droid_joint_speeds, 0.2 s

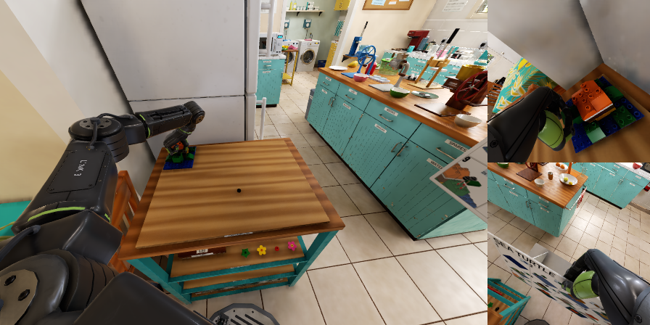R joints 133 52 -86 45 -104 113 -129, 477 -504 1290, 7 41 -91, 54 -78 -32, 0, tips 14 40 124, 19 53 125, 4 53 125, -13 52 121, -27 51 109. L joints 94 51 -106 61 70 -103 128, 508 525 908, 1 0 -100, 49 -87 1, 0, tips 17 -40 106, 19 -51 108, 7 -44 69, -10 -41 61, -21 -40 55. Torso joints 383. Base. Head 24 41. Camera 100 33 1360, 69 30 -66, 40 -92 0

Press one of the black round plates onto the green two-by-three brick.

[0.00, 0.00, 0.00, 0.00, 0.00, 0.00, 0.00, 1.00, 0.000, 0.000, 0.000, 0.000, 0.000, 0.000, 0.000, 0.000, 0.000, 0.000, 0.000, 0.000, 0.000, 0.000, 0.000, 0.00, 0.03, 0.00, 0.04, 0.00, 0.00, 0.02, 1.00, 0.000, 0.000, 0.000, 0.000, 0.000, 0.000, 0.000, 0.000, 0.000, 0.000, 0.000, 0.000, 0.000, 0.000, 0.000, 0.000, 0.000, 0.000, 0.00, 0.00, 0.00]
